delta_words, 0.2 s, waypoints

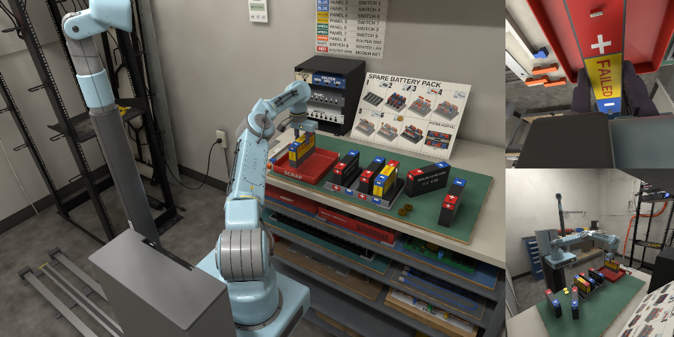R 119 701 1275, 0 100 -1, 80 0 -60, 34. Base. Camera 836, -5 54 84, 100 9 0

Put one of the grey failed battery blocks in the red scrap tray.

R left 4 down 23 away 1 tipaway 0 close 9 B500500500
